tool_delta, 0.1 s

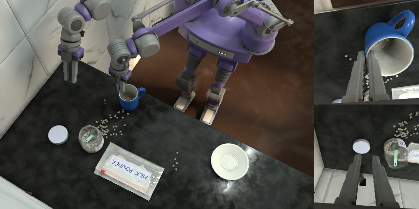R -307 1129 638, -16 90 -41, 93 0 -37, 19. L -131 1260 661, -5 99 -10, 85 -1 -52, 5. Camera 1346, 1 90 43, 100 -1 0

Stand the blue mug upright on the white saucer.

R500500500 L499500492501500500495
